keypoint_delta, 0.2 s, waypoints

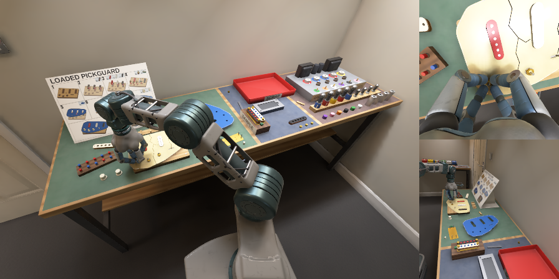R -305 600 462, 0 100 0, 75 0 -66, 14, tips 0 -17 156, 16 0 156, 0 16 155, -16 0 156. Base. Head -13 47. Camera 647, 0 73 69, 100 0 0

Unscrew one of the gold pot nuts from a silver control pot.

R500493500496500505504500495t500497500i503500500m500503500r497500500
